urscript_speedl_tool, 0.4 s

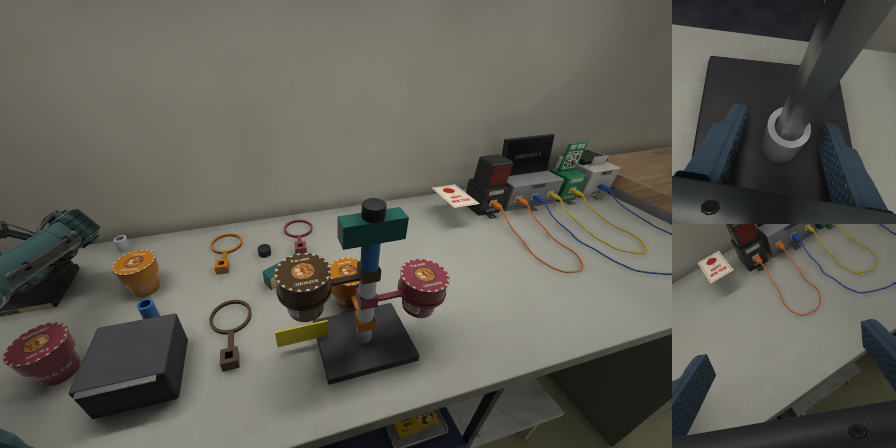R 449 141 256, 14 57 81, 99 0 -17, 110. L -658 459 456, -81 59 -8, -10 -1 99, 54. Base. Head 14 34. Camera 1343, 0 57 82, 100 0 0

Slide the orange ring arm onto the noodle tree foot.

speedl(in_tool([0.000, 0.000, 0.000, 0.00, 0.00, 0.00]), a=5) # right
rq_move(0) # right
speedl(in_tool([-0.009, 0.001, -0.047, 0.00, 0.00, 0.00]), a=5) # left
rq_move(129) # left
set_base([0.000, 0.000, 0.000])
set_head([0.00, 0.00])
